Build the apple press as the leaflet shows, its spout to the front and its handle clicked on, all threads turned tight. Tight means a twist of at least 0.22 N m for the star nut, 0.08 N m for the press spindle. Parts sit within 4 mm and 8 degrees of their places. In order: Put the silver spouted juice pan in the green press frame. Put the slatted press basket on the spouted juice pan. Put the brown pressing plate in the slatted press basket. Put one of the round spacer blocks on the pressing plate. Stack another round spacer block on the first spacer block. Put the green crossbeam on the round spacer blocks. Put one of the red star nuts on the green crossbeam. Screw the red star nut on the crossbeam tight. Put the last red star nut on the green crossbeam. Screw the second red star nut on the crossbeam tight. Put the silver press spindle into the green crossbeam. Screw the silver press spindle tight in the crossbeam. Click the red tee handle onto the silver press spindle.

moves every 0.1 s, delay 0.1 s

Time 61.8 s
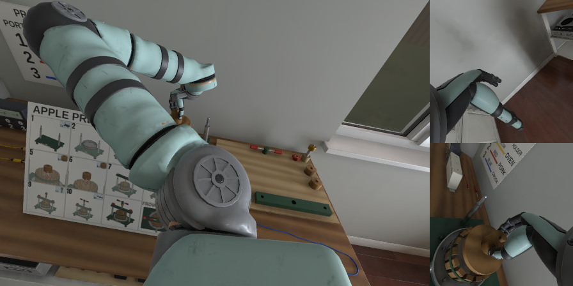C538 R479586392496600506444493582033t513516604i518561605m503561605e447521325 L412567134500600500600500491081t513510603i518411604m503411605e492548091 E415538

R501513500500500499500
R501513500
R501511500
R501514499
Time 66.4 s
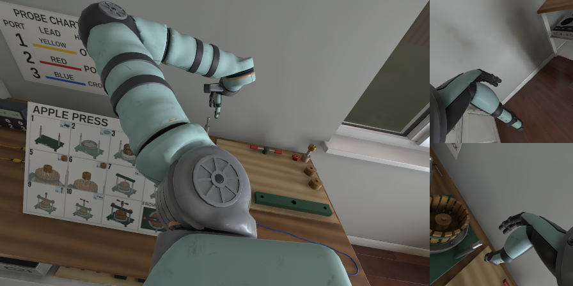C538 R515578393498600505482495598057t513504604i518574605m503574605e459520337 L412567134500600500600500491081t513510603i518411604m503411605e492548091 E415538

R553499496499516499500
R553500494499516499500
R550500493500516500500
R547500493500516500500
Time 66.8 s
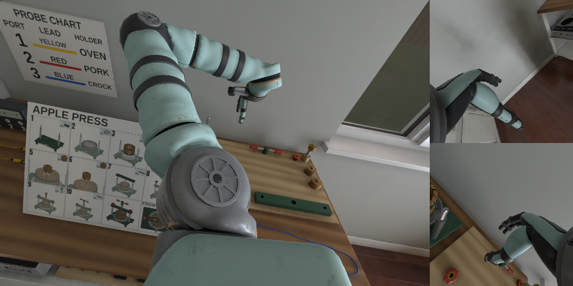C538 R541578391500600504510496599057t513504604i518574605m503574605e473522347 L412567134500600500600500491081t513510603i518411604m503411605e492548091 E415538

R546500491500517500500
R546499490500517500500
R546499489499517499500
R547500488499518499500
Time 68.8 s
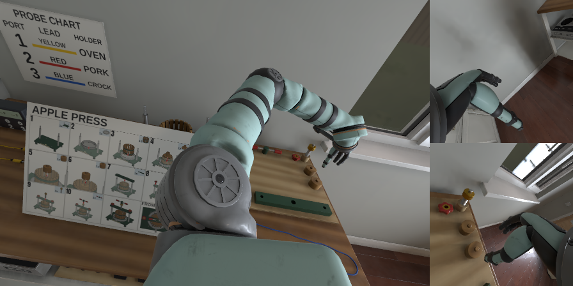C538 R624606367500600500591500542057t513504604i518574605m503574605e535539351 L411567134500600500600500491081t513510603i518411604m503411605e491548091 E415538

R499533501
R500524500
R500512500
R500503499
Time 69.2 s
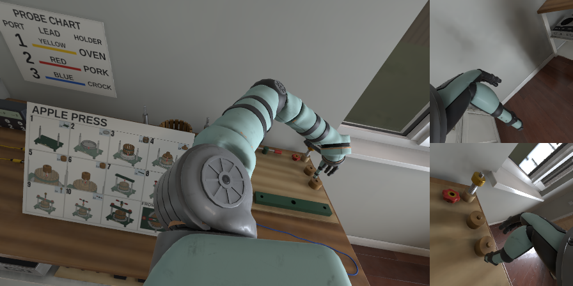C538 R623617368500600500591500542057t513504604i518574605m503574605e538543350 L411567134500600500600500491081t513510603i518411604m503411605e491548091 E415538

hold
hold
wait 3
R500510500
R501520500
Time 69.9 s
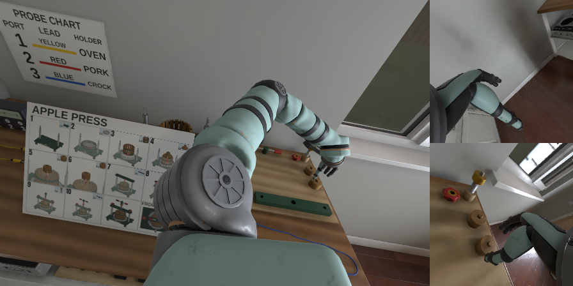C538 R624618368500600500591500542057t513504604i518574605m503574605e538544350 L411567134500600500600500491081t513510603i518411604m503411605e491548091 E415538

R501522500
R501520499
R500511500
R500502500
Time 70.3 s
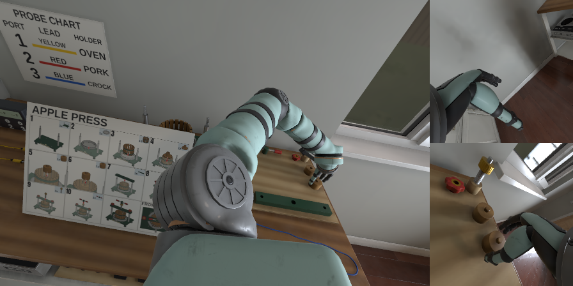C538 R624628367500600500591500542057t513504604i518574605m503574605e541548349 L411567134500600500600500491081t513510603i518411604m503411605e491548091 E415538

hold
hold
Rt500504500i500497500m501497500
Rt500506500i500495500m501495500
hold
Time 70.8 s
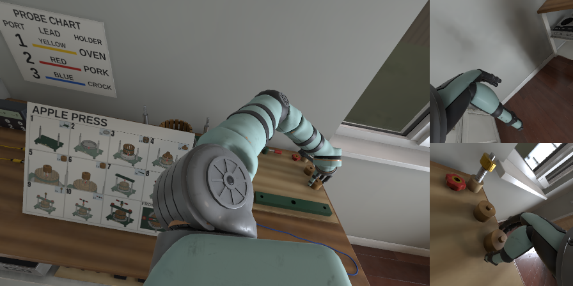C538 R624628368500600500591500542053t513507604i518572605m504572605e541548349 L411567134500600500600500491081t513510603i518411604m503411605e491548091 E415538

Rt500505500i500495500m500495500
Rt500505500i500495500m500495500
Ri500495500m500495500
Rt500504500i500495500m500495500
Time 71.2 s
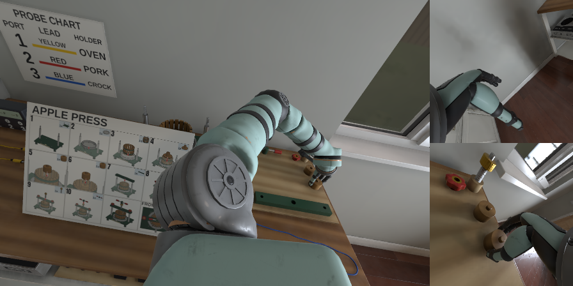C538 R624628368500600500591500542041t513512604i518566605m504566605e541548349 L411567134500600500600500491081t513510603i518411604m503411605e491548091 E415538

Rt499500500i500495500m500495500
Rt500502500i500499500m500499500
Rt500509499i499496499m500499499
Rt501516498i499493499m500498499
Rt501516498i499492499m500496499
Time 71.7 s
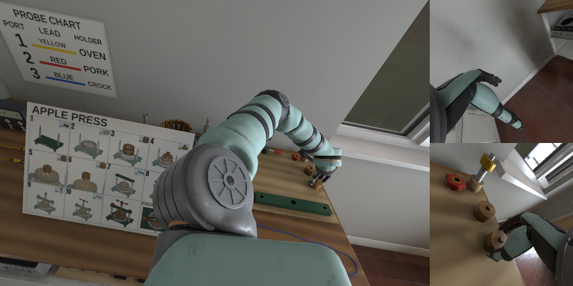C538 R624628368500600500591500542039t513513605i518564605m504565605e541548349 L411567134500600500600500491081t513510603i518411604m503411605e491548091 E415538

Rt501516497i500490498m500494499
Ri500489498m500493499
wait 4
R499499500
hold
hold
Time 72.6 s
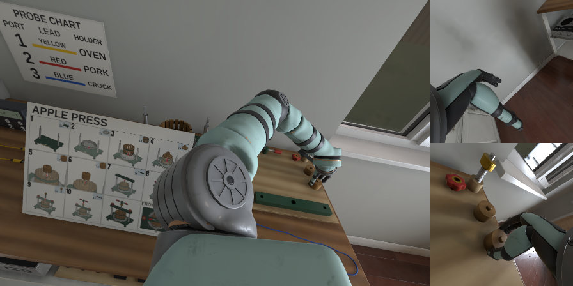C538 R623628368500600500591500542037t513514604i518564605m503564605e541548349 L411567134500600500600500491081t513510603i518411604m503411605e491548091 E415538

hold
R497484499
R492469499
R477466499500502500500
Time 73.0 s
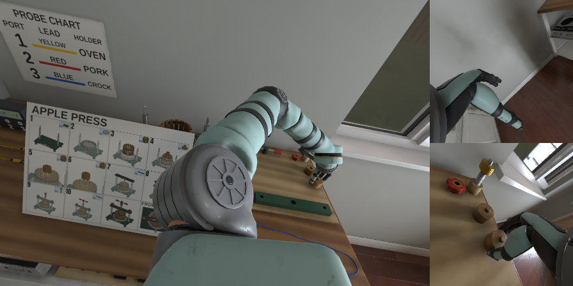C538 R622621367500600500591500542037t513514604i518564605m503564605e537544351 L411567134500600500600500491081t513510603i518411604m503411605e491548091 E415538

R462469499500503500500
R454472498499504501500
R452473498499504501500
R453474498499503501500
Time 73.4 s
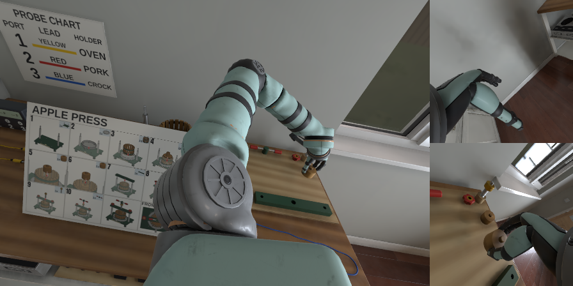C538 R603609367500600501593499537037t513514604i518564605m503564605e518532356 L412567134500600500600500492081t513510603i518411604m503411605e491548091 E415538

R453474498499503501500
R453474498499504501500
R453474498499504501500
R453475499500503501500
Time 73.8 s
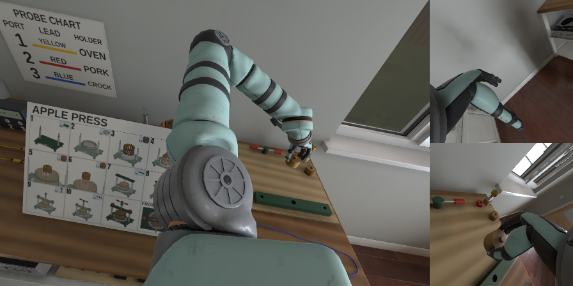C538 R582598366500600500595499532037t513514604i518564605m503564605e496522354 L412567134500600500600500492081t513510603i518411604m503411605e491548091 E415538

R452475499500503501500
R452476500499504501500
R452477501499504501500
R452478503499504501500
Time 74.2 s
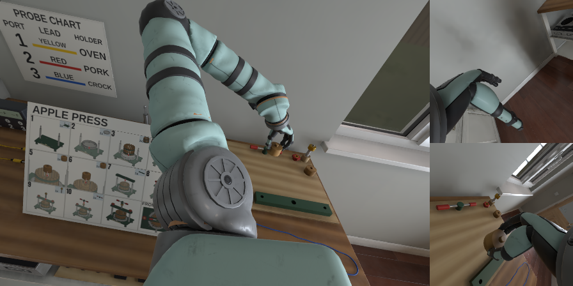C538 R560587367500600501596499527037t513514604i518564605m503564605e473515344 L412568134500600500600500492081t513510603i518411604m503411605e492548091 E415538

R452479504499504501500
R451481506499504501500
R450483508499504500500
R451485509499504500500
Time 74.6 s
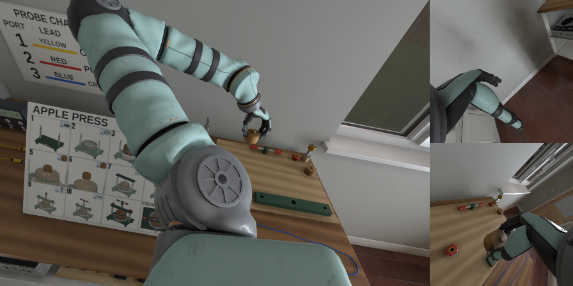C538 R538579369500600501598499522037t513514604i518564605m503564605e452519330 L412567134500600500600500492081t513510603i518411604m503411605e492548091 E415538

R451487511499503501500
R450489515499503501500
R450492517500503501500
R451496520500503501500
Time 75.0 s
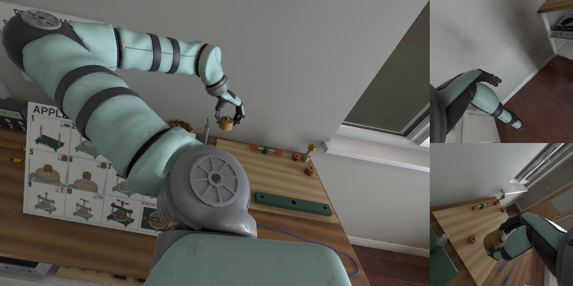C538 R516575375500600500599500517037t513514604i518564605m503564605e441526319 L412568134500600500600500492081t513510603i518411604m503411605e492548091 E415538

R453498522500503500500e491508488
R453500523500503501500
R452502524500504501500
R455509523500504501500
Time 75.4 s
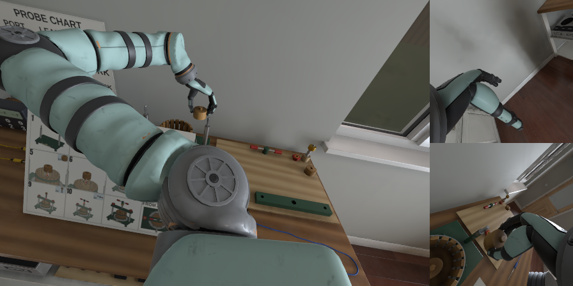C538 R494575385501600500599499511037t513514604i518564605m503564605e438531315 L412567134500600500600500491081t513510603i518411604m503411605e492548091 E415538

R459517521500503501500
R469527516500502501500e500514507
R481534511e500515506
R491532506
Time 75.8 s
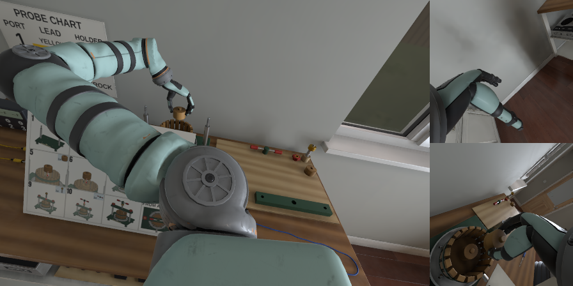C538 R480587392501600500600499508037t513514604i518564605m503564605e438537318 L412568134500600500600500491081t513510603i518411604m503411605e492548091 E415538

R498526502
R501514500
R501503499
hold
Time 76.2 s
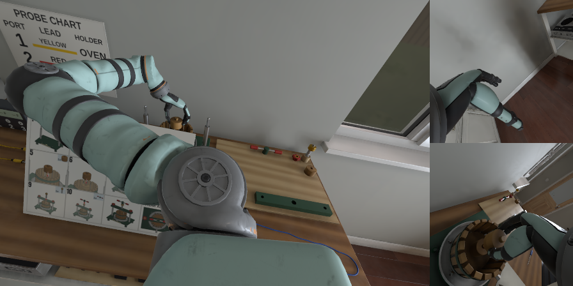C538 R479595393500600500600500508037t513514604i518564605m503564605e437542319 L412568134500600500600500491081t513510603i518411604m503411605e492548091 E415538

hold
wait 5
R502499501
hold
R501499500
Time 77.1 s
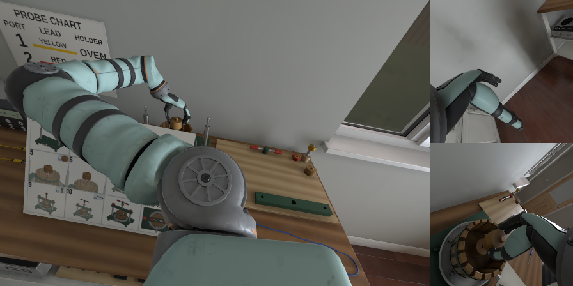C538 R479595393500600500600500508037t513514604i518564605m503564605e437542319 L412568134500600500600500491081t513510603i518411604m503411605e492548091 E415538

hold
hold
R501505499
R502512499
R502514500
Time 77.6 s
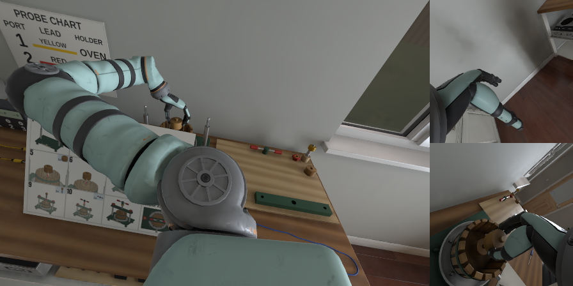C538 R479596393500600500600500508037t513514604i518564605m503564605e437543319 L412568134500600500600500491081t513510603i518411604m503411605e492548091 E415538

R502514500
R502511500
R501508499
R501506499
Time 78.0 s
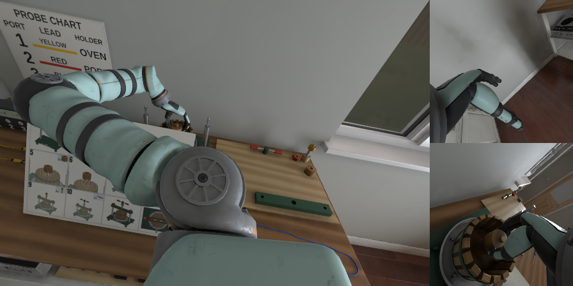C538 R480602393500600500600500508037t513514604i518564605m503564605e437547319 L412568134500600500600500491081t513510603i518411604m503411605e492548091 E415538

R501506500e500501501
hold
hold
hold
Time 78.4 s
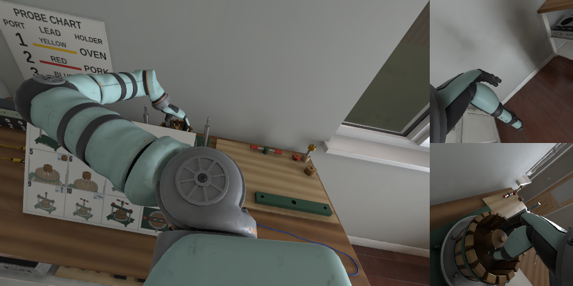C538 R480605393500600500600500508037t513514604i518564605m503564605e437547320 L412567134500600500600500492081t513510603i518411604m503411605e492548091 E415538

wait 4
Rt500508499i499495499m500497499
Rt500499500i500499500m500499500
Ri500501500m500501500
Rt500499500i500502500m500502500
Rt500499500i500503500m500503500
Rt500498500i500503500m500503500
Rt500494500i500506500m500506500
Rt500495500
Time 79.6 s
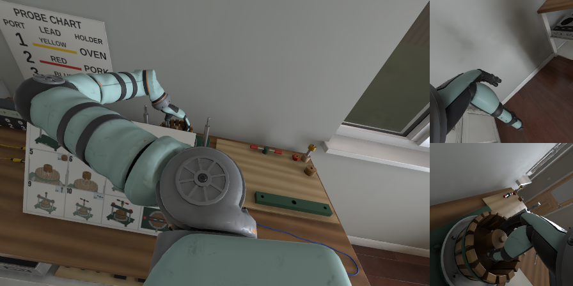C538 R480605393500600500600500508044t513511605i518567605m503567605e437547320 L412567134500600500600500491081t513510603i518411604m503411605e492548091 E415538

hold
hold
hold
hold
R501485500
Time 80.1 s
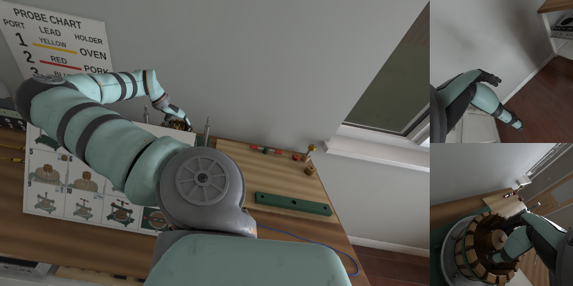C538 R480605393500600500600500508053t513507605i518572605m503572605e437547320 L412567134500600500600500491081t513510603i518411604m503411605e492548091 E415538

R502469500
R505458499
R510452499t500498500i500502500m500502500e503473497
R522455499500499500500t500497500i500503500m500503500e506473501
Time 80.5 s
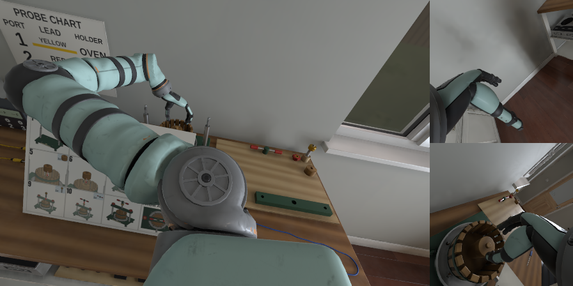C538 R481591392500600500600500508053t513507605i518572605m503572605e437541319 L412567134500600500600500491081t513510603i518411604m503411605e492548091 E415538

R534464498500498500500
R544477498500497500500
R550488498499496499500
R552495498499496499500e512494516
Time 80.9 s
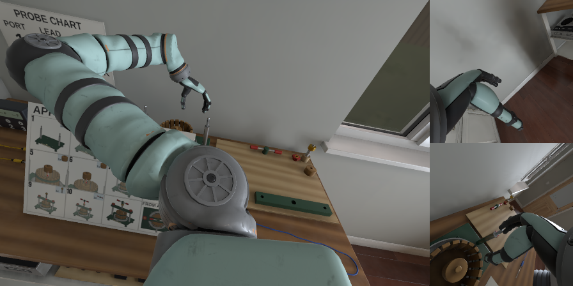C538 R499577392499600500599501513058t513504605i518575605m503575605e442532323 L412568134500600500600500491081t513510603i518411604m503411605e492548091 E415538

R553498498500497500500
R554501497501497500500
R553504497501497499500
R552506497500497499500e523496523
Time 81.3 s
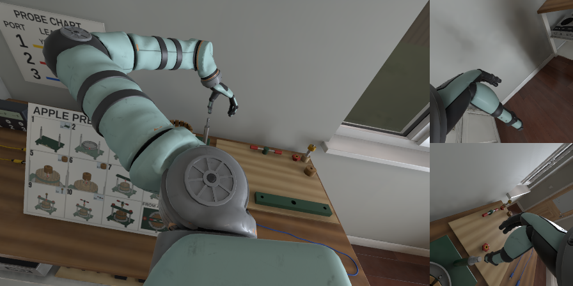C538 R523578390499600500598501518058t513504605i518575605m503575605e449529332 L412568134500600500600500491081t513510603i518411604m503411605e492548091 E415538

R552508498e527494524
R552510498501497500500e530495524
R552511497501495500500e533495523
R552513497500495499500e536496522
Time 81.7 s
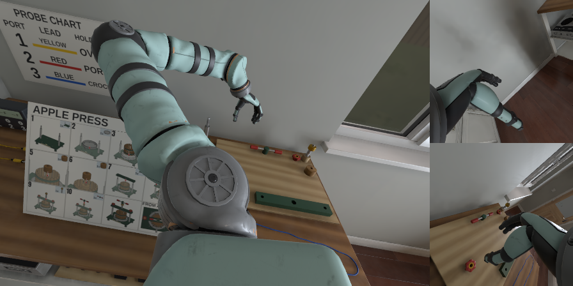C538 R546583389499600500597501523058t513504605i518575605m503575605e464526343 L412567134500600500600500491081t513510603i518411604m503411605e492548090 E415538

R551514498501496499500e539495520
R550515498501496499500
R550515498501496500500
R549516498501496500500
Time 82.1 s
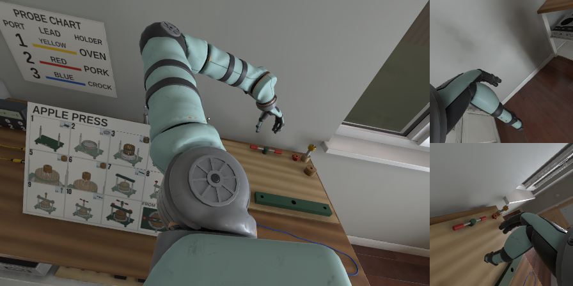C538 R565589388500600499596501528058t513504605i518575605m503575605e477525350 L412567134500600500600500491081t513510603i518411604m503411605e492548091 E415538

R549517498501497499500
R550517498501497499500
R550517498501496500500
R549517498501496500500
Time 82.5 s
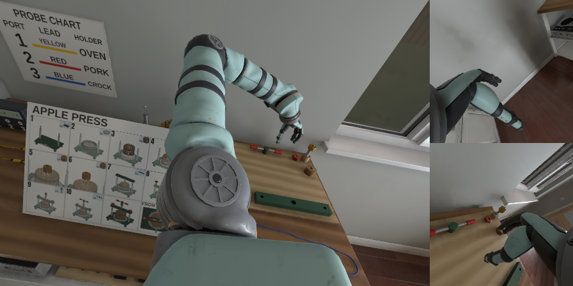C538 R590598387500600499594501534058t513504605i518575605m503575605e504528356 L411568134500600500600500491081t513510603i518411604m503411605e491548090 E415538

R549517498501496500500
R549517499501496500500
R549517499502497500500
R548519499502497499500
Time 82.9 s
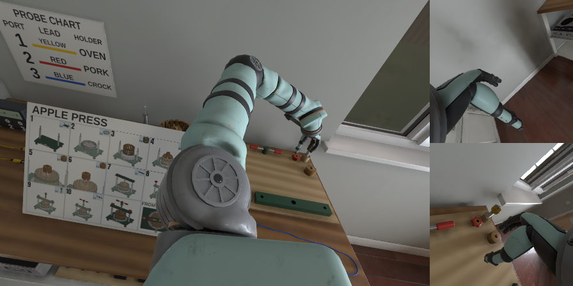C538 R611606386499600499592501539058t513504605i518575605m503575605e527535354 L411567134500600500600500491081t513510603i518411604m503411605e491548091 E415538

R545520499501496499500
R530522500
R515522501
R505513501
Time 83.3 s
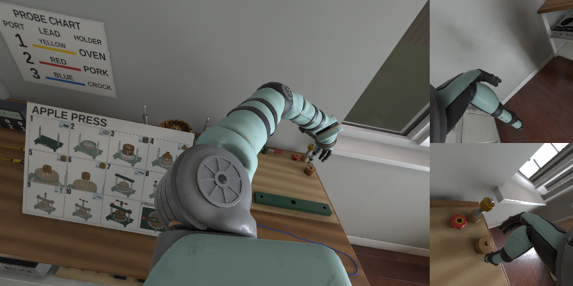C538 R625616385500600498591501542058t513504605i518575605m503575605e542545348 L411567134500600500600500491081t513510603i518411604m503411605e491548091 E415538

R500503502
hold
hold
R500499500
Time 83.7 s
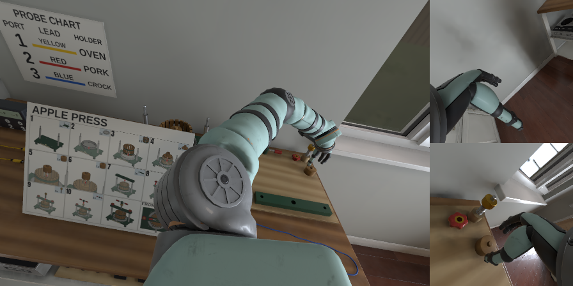C538 R625617385500600499591500542058t513504605i518575605m503575605e543546348 L411567134500600500600500491081t513510603i518411604m503411605e491548091 E415538

hold
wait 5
R501510499
R501520499
R501521500
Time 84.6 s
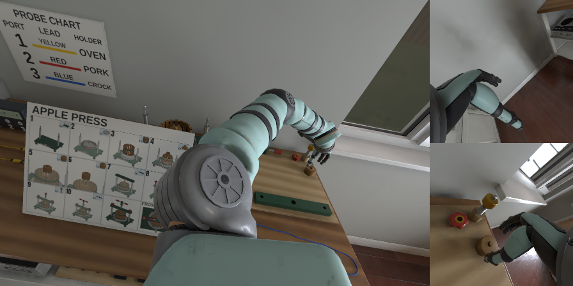C538 R626621385500600499591500542058t513504605i518575605m503575605e544549347 L411568134500600500600500491081t513510603i518411604m503411605e491548091 E415538

R501519500501500500500
R500511500
hold
hold
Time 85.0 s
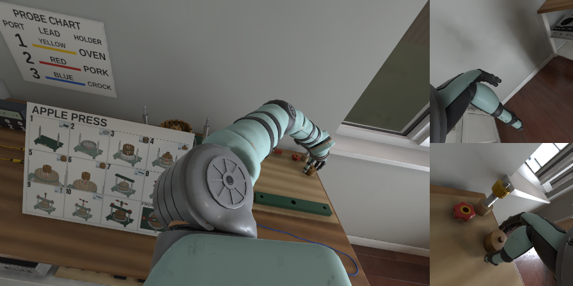C538 R625628385500600500591500542058t513504605i518575605m503575605e546552346 L411567134500600500600500491081t513510603i518411604m503411605e491548091 E415538

hold
Rt500503500i500497500m500497500
Rt500505500i500495500m500495500
Ri500495500
Rt500505500i500495500m500495500
